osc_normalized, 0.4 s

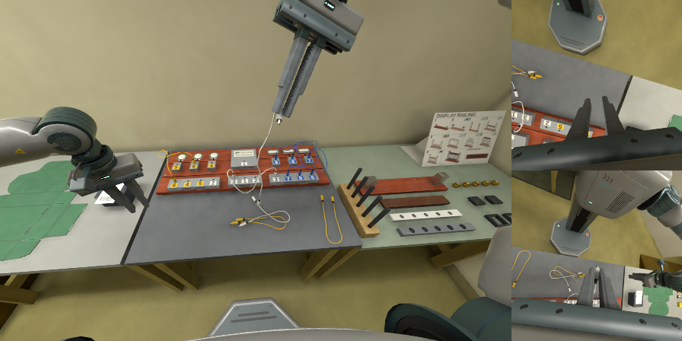R 438 -80 527, -34 36 -87, 2 93 38, 10. L 435 321 242, 0 0 -100, -42 91 0, 26. Base. Camera 135 -5 682, 68 -5 -73, -8 -100 0

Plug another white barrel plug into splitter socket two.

[0.000, 0.000, 0.000, 0.000, 0.000, 0.000, 1.00, 0.000, 0.000, 0.000, 0.000, 0.000, 0.000, 0.60, 0.000, 0.000, 0.000]
